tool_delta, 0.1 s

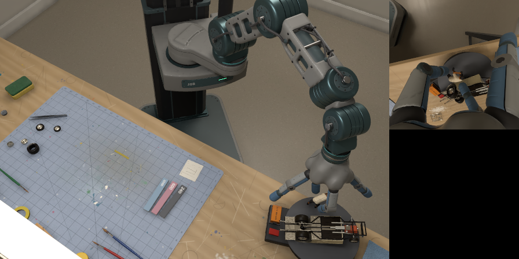R 317 872 398, 1 98 -21, 3 -21 -98, 38, tips 0 -29 158, 120 0 141, 0 29 158, -118 0 143. Camera 1758, 0 82 57, 100 0 0

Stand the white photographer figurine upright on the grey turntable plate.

R494505483500502489502t500499500i503500498m500502500r494500495
